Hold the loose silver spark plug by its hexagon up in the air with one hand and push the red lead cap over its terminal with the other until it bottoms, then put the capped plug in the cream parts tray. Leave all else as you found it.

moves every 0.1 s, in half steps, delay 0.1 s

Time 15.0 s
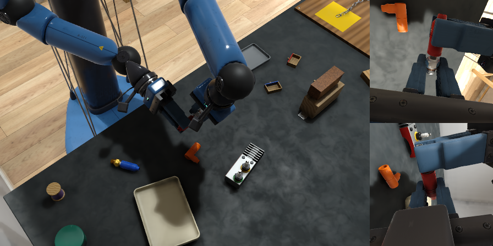C557 R505694375565532431523405478019e395656445 L512695386472591529437459566020e504622443

R507500507524498521500
R508500509527498524500
R508500509524498521500
R507496507504496501500
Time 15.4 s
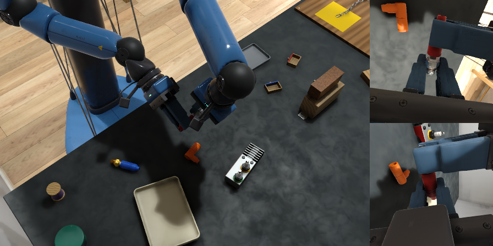C557 R505694375559552438537415464019e398656444 L513695386471591529437459566020e505623443

R508494506483496483500
R506494506475498474500
R506494506473498473500
R507496507476496476500
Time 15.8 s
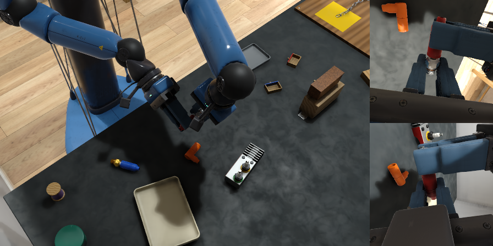C557 R506694375562544435532410470019e396656445 L513695386472591529437459566020e504622443

R507496507480496480500
R510496507486496486500
R508498509494496491500
R506498506
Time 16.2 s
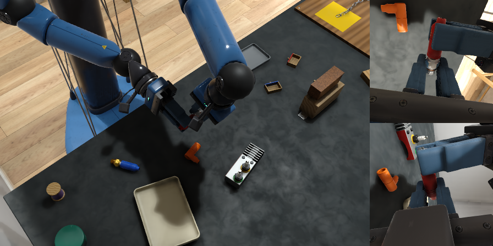C557 R506693375567524430518403485019e395656445 L512695386472591529437459566020e504623443

R501498501499498499500
R497498500 L494498494500500500500
R494498497500500500500
R494498494
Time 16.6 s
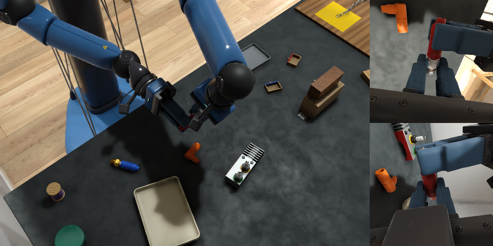C557 R505693375568522430517402486019e395656445 L512695386472591530437459566020e504622442

hold
hold
L503498503
hold
hold
